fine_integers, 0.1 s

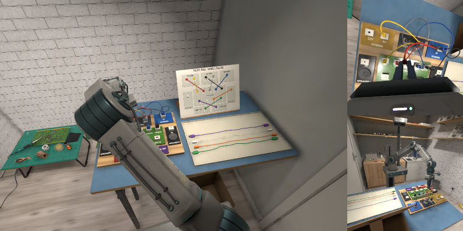R 691 169 957, 25 -14 -96, 19 -96 19, 11. Base. Head -16 43. Camera 3 127 1550, 70 -20 -68, -28 -96 0
69062,16865,95674,29324,3258,3587,1092,0,0,0,-2809,7470

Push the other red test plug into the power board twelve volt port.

70851,21278,95624,29674,1709,5439,0,-12,1,3,-2807,7471
